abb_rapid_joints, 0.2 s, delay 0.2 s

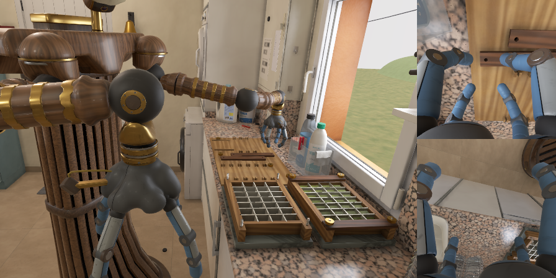R joints 74 95 -82 106 98 -96 -57, 615 -468 324, 0 0 -100, 0 100 0, 195, tips 0 -110 179, 109 0 179, 0 109 179, -109 0 179. L joints 14 81 94 73 -82 -84 -10, 557 797 98, 0 0 -100, -21 -98 0, 74, tips 0 47 179, 47 0 179, 0 -47 179, -47 0 179. Torso joints 431. Base. Camera 895 -788 697, -41 84 -35, 89 45 4
T_ROB_R: MoveAbsJ [73.8,95.5,-81.6,106.0,97.5,-96.4,-57.0], vmax, fine, tool0;
T_ROB_R: g_MoveTo 195.4;
T_ROB_R: Set_thumb [0.0,-109.6,178.9];
T_ROB_R: Set_index [109.4,0.0,179.0];
T_ROB_R: Set_middle [0.0,109.4,179.0];
T_ROB_R: Set_ring [-109.4,0.0,179.0];
T_ROB_L: MoveAbsJ [14.0,80.7,93.8,73.5,-81.8,-83.6,-10.4], vmax, fine, tool0;
T_ROB_L: g_MoveTo 73.5;
T_ROB_L: Set_thumb [0.0,46.5,179.1];
T_ROB_L: Set_index [46.7,0.2,178.6];
T_ROB_L: Set_middle [0.0,-46.6,179.0];
T_ROB_L: Set_ring [-46.5,0.0,178.9];
Set_torso [430.6];
Set_base [0.0,0.0,0.0];

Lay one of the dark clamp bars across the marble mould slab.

T_ROB_L: MoveAbsJ [14.9,78.1,96.2,70.9,-80.4,-80.2,-9.4], vmax, fine, tool0;
T_ROB_L: g_MoveTo 73.1;
T_ROB_L: Set_thumb [0.0,45.9,178.9];
T_ROB_L: Set_index [46.0,0.2,178.5];
T_ROB_L: Set_middle [-0.3,-45.9,178.8];
T_ROB_L: Set_ring [-46.1,-0.2,178.7];
